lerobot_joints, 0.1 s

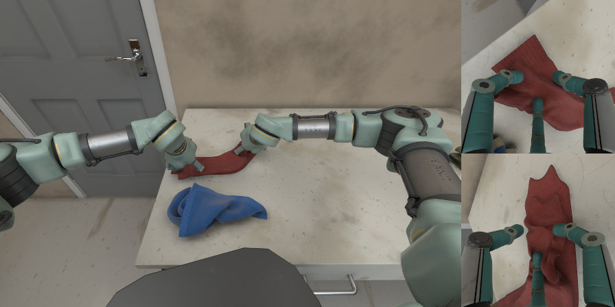R joints 87 44 -100 106 -160 77 57, 641 -231 807, 68 -4 -73, -73 4 -68, 51, tips 0 -33 146, 29 17 147, -30 17 146. L joints 87 17 -93 94 -143 86 38, 594 -10 807, 44 -16 -88, 84 -29 47, 50, tips 0 33 147, 28 -17 147, -28 -17 146. Torso joints 231. Base. Head -15 42. Camera 107 -23 1273, 72 -19 -67, -26 -97 0
{"right_j1.pos": 87.3, "right_j2.pos": 43.9, "right_j3.pos": -99.9, "right_j4.pos": 105.6, "right_j5.pos": -160.1, "right_j6.pos": 77.5, "right_j7.pos": 57.5, "right_grip.pos": 36, "right_thumb_x.pos": 0.0, "right_thumb_y.pos": -32.9, "right_thumb_z.pos": 146.4, "right_index_x.pos": 29.3, "right_index_y.pos": 16.6, "right_index_z.pos": 146.6, "right_middle_x.pos": -29.5, "right_middle_y.pos": 16.9, "right_middle_z.pos": 146.2, "left_j1.pos": 87.2, "left_j2.pos": 16.7, "left_j3.pos": -92.9, "left_j4.pos": 94.3, "left_j5.pos": -142.8, "left_j6.pos": 86.0, "left_j7.pos": 38.3, "left_grip.pos": 35, "left_thumb_x.pos": 0.0, "left_thumb_y.pos": 32.8, "left_thumb_z.pos": 146.8, "left_index_x.pos": 28.5, "left_index_y.pos": -16.6, "left_index_z.pos": 146.5, "left_middle_x.pos": -28.2, "left_middle_y.pos": -16.6, "left_middle_z.pos": 146.3, "t1.pos": 230.9, "forward.pos": 0.0, "left.pos": 0.0, "turn_left.pos": 0.0, "pan.pos": -15.0, "tilt.pos": 42.0}

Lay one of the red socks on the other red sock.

{"right_j1.pos": 87.2, "right_j2.pos": 43.8, "right_j3.pos": -99.8, "right_j4.pos": 105.1, "right_j5.pos": -159.9, "right_j6.pos": 77.1, "right_j7.pos": 57.2, "right_grip.pos": 38, "right_thumb_x.pos": 0.0, "right_thumb_y.pos": -32.8, "right_thumb_z.pos": 146.1, "right_index_x.pos": 31.1, "right_index_y.pos": 18.0, "right_index_z.pos": 147.0, "right_middle_x.pos": -32.3, "right_middle_y.pos": 19.2, "right_middle_z.pos": 146.6, "left_j1.pos": 87.2, "left_j2.pos": 16.9, "left_j3.pos": -92.8, "left_j4.pos": 93.8, "left_j5.pos": -142.4, "left_j6.pos": 85.7, "left_j7.pos": 37.7, "left_grip.pos": 36, "left_thumb_x.pos": 0.0, "left_thumb_y.pos": 32.5, "left_thumb_z.pos": 146.3, "left_index_x.pos": 28.9, "left_index_y.pos": -16.9, "left_index_z.pos": 146.6, "left_middle_x.pos": -28.3, "left_middle_y.pos": -16.8, "left_middle_z.pos": 146.4, "t1.pos": 230.9, "forward.pos": 0.0, "left.pos": 0.0, "turn_left.pos": 0.0, "pan.pos": -15.0, "tilt.pos": 42.0}
